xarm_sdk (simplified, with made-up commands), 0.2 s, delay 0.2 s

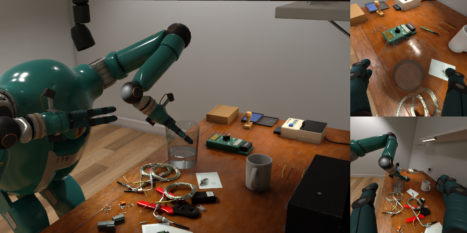R 402 -157 1055, 28 96 -7, 94 -25 22, 126, tips 0 -75 146, 12 74 147, -12 74 147. L 443 219 873, 43 56 -71, 79 -61 0, 126, tips 0 85 139, 12 -84 141, -12 -84 141. Camera 1076 -882 1402, -48 81 -35, 86 51 -1
right.set_servo_cartesian([402.5, -157.0, 1055.4, 108.0, -76.9, 146.5])
right.set_gripper_position(850)
right.move_thumb(0.0, -74.9, 145.6)
right.move_index(11.5, 73.6, 146.7)
right.move_middle(-11.5, 73.6, 146.7)
left.set_servo_cartesian([442.6, 219.0, 873.0, -180.0, -45.0, 52.5])
left.set_gripper_position(850)
left.move_thumb(0.0, 85.0, 139.4)
left.move_index(11.5, -84.0, 140.8)
left.move_middle(-11.5, -84.0, 140.8)

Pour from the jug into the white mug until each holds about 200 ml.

right.set_servo_cartesian([402.5, -156.9, 1055.4, 107.9, -76.9, 146.6])
left.set_servo_cartesian([447.0, 224.5, 866.0, -180.1, -45.0, 52.5])
left.move_thumb(0.0, 85.0, 140.0)
left.move_index(11.5, -83.9, 140.9)
left.move_middle(-11.5, -83.9, 140.9)
